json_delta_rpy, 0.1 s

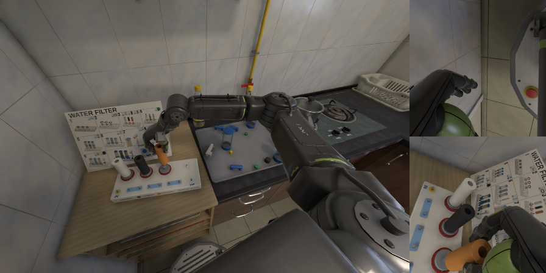R 490 -16 1019, -1 -1 -100, 58 82 -2, 28, tips 15 24 124, 24 65 125, 6 68 125, -10 42 56, -22 42 51. L 28 257 487, -76 -24 -61, -39 -59 71, 96, tips 15 12 123, 21 -106 124, 4 -106 125, -13 -107 122, -28 -104 102. Base. Head -25 45. Camera 97 -33 1443, 64 -30 -71, -42 -91 0

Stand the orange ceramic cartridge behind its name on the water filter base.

{"right": {"position": {"x": 0.1, "y": 2.5, "z": -8.6}, "rotation": {"roll": 0.1, "pitch": 0.0, "yaw": -0.3}, "grip": 0.13}}
